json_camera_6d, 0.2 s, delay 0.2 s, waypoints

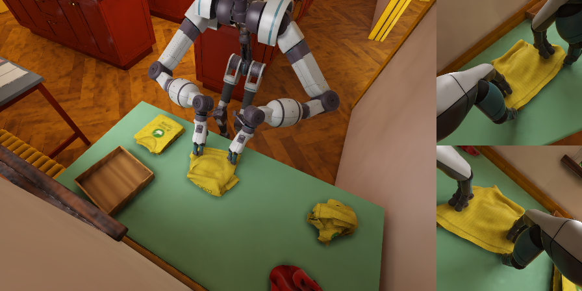R -91 15 1146, -3 58 81, -26 78 -57, 40, tips 21 28 153, 30 88 154, 6 88 155. L 90 56 1123, -3 58 82, 48 -71 52, 40, tips 21 -28 153, 30 -88 154, 6 -88 154. Base. Camera 974, 2 -58 -82
{"right": {"position": [-0.091, 0.015, 1.146], "rotation": [0.965, 0.228, -0.131, -0.261, 0.780, -0.569], "gripper": 0.040, "thumb": [0.021, 0.028, 0.153], "index": [0.030, 0.088, 0.154], "middle": [0.006, 0.088, 0.155]}, "left": {"position": [0.090, 0.056, 1.123], "rotation": [-0.876, -0.408, 0.257, 0.482, -0.708, 0.517], "gripper": 0.040, "thumb": [0.021, -0.028, 0.153], "index": [0.030, -0.088, 0.154], "middle": [0.006, -0.088, 0.154]}, "base": [0.000, 0.000, 0.000]}

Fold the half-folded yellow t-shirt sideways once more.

{"right": {"position": [-0.091, 0.018, 1.151], "rotation": [0.965, 0.228, -0.131, -0.261, 0.779, -0.569], "gripper": 0.040, "thumb": [0.021, 0.028, 0.153], "index": [0.030, 0.088, 0.155], "middle": [0.006, 0.087, 0.154]}, "left": {"position": [0.090, 0.059, 1.127], "rotation": [-0.874, -0.410, 0.263, 0.486, -0.702, 0.521], "gripper": 0.041, "thumb": [0.021, -0.028, 0.153], "index": [0.029, -0.089, 0.154], "middle": [0.006, -0.088, 0.154]}, "base": [0.001, 0.000, 0.000]}
